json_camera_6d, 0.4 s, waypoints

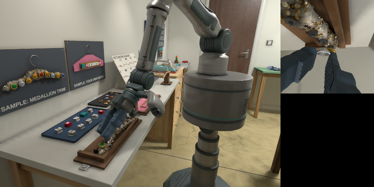R -112 134 540, -48 77 -43, 69 3 -72, 19. Base. Camera 350, 0 -96 -29
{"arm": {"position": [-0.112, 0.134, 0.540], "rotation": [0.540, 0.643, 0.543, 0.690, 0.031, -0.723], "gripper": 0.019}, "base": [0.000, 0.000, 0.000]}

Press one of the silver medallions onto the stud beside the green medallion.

{"arm": {"position": [-0.113, 0.148, 0.544], "rotation": [0.546, 0.643, 0.537, 0.685, 0.026, -0.728], "gripper": 0.000}, "base": [0.000, 0.000, 0.000]}
